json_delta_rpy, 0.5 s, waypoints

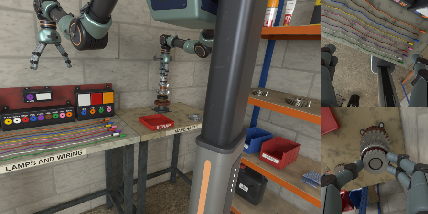R 500 -506 252, 0 0 -100, 81 -59 0, 37, tips 0 -26 145, 12 28 146, -12 27 146. L 608 185 339, 0 0 -100, 0 -100 0, 126, tips 0 75 145, 12 -74 147, -12 -74 147. Base. Camera -284 598 449, 56 -77 -30, -80 -60 6

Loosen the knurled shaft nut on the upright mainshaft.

{"right": {"position": {"x": -1.2, "y": 0.8, "z": 2.5}, "rotation": {"roll": 0.0, "pitch": 0.1, "yaw": 6.7}, "grip": 0.17, "thumb": {"thumb_x": 0.0, "thumb_y": 23.7, "thumb_z": -8.9}, "index": {"index_x": 0.0, "index_y": -21.8, "index_z": -6.9}, "middle": {"middle_x": 0.0, "middle_y": -19.4, "middle_z": -6.5}}, "left": {"position": {"x": -0.9, "y": 1.0, "z": 0.3}, "rotation": {"roll": -0.1, "pitch": 0.0, "yaw": 0.0}}}
